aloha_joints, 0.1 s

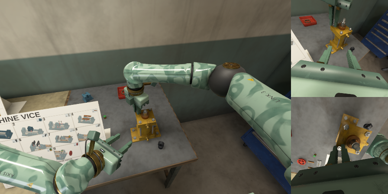R joints 87 16 -94 77 115 -99 -28, 511 -65 165, -1 0 -100, -86 -50 1, 12. L joints 86 33 -128 135 3 -71 -59, 368 16 173, 62 -62 -48, -71 -71 0, 48. Torso joints 399. Base. Head -13 44. Camera 127 -18 620, 71 -16 -69, -22 -98 0
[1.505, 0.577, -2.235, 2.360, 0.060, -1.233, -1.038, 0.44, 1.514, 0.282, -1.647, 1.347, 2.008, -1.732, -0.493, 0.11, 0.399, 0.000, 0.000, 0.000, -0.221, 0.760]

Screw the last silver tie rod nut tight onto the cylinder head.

[1.505, 0.576, -2.235, 2.361, 0.060, -1.233, -1.038, 0.44, 1.557, 0.278, -1.712, 1.350, 2.032, -1.681, -0.028, 0.07, 0.399, 0.000, 0.000, 0.000, -0.221, 0.760]
